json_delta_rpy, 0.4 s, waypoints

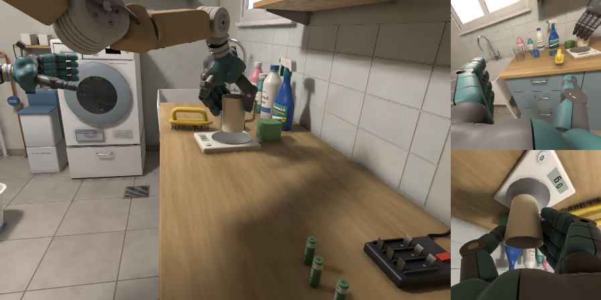R 786 -347 1043, 50 2 -87, -6 100 -1, 68, tips 0 -53 180, 43 41 183, 14 41 183, -14 41 183, -43 41 183. L 620 264 1072, 84 -54 -7, -54 -81 -23, 156, tips 0 97 180, 43 -93 183, 14 -93 183, -14 -93 183, -43 -93 183. Camera -13 -841 1247, 78 50 -36, 55 -83 4

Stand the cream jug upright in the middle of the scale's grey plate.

{"right": {"position": {"x": 11.9, "y": 5.5, "z": -22.5}, "rotation": {"roll": 0.0, "pitch": -0.5, "yaw": -0.3}, "grip": 0.34, "thumb": {"thumb_x": 0.0, "thumb_y": 19.4, "thumb_z": -1.9}, "index": {"index_x": 0.0, "index_y": -8.0, "index_z": -1.5}, "middle": {"middle_x": 0.0, "middle_y": -8.2, "middle_z": -1.1}, "ring": {"ring_x": 0.0, "ring_y": -8.1, "ring_z": -1.1}, "little": {"little_x": 0.0, "little_y": -8.0, "little_z": -1.4}}, "left": {"position": {"x": -0.3, "y": -0.5, "z": 0.3}, "rotation": {"roll": 0.0, "pitch": -0.1, "yaw": -0.1}}}
